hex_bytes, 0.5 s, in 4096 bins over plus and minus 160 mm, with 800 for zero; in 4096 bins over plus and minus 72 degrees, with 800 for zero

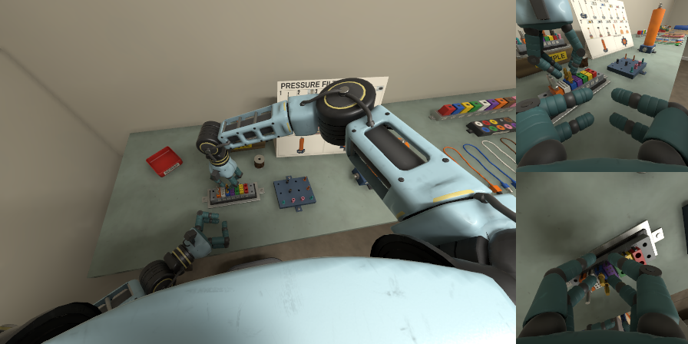R -106 552 301, 6 100 -2, 94 -6 -33, 15, tips 19 -16 131, 19 16 131, -19 16 131, -19 -16 131. L -107 549 162, 63 22 74, 76 0 -65, 20, tips 19 18 109, 19 -18 109, -19 -18 109, -19 18 109. Base. Head -11 58. Camera 624, 0 85 53, 100 0 0

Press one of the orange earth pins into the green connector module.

989AFF5498127FF85FF778008337F88007B47F18007B07EA8008487F4800800800800800800D2E800800800800800800800800800800800800800800800800800
